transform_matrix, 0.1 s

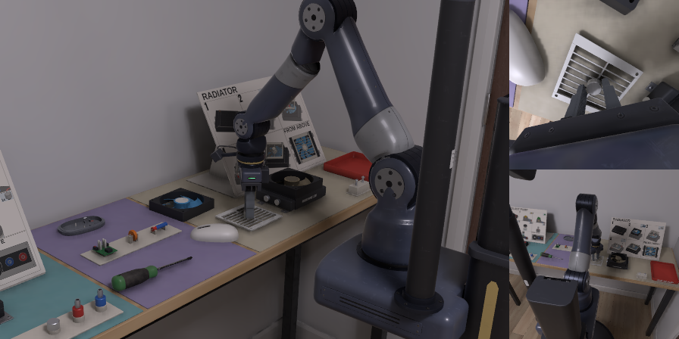R 469 -28 24, 0 0 -100, 66 -75 0, 30. Base. Camera -452 1210 692, 56 -76 -34, -80 -60 3
matrix: 0.752 0.659 -0.005 0.469 0.659 -0.752 0.001 -0.028 -0.003 -0.004 -1.000 0.024; gripper: 0.030
base: 0.000 0.000 0.000

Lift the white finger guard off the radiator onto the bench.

matrix: 0.752 0.659 -0.005 0.469 0.659 -0.752 0.001 -0.029 -0.004 -0.004 -1.000 0.024; gripper: 0.041
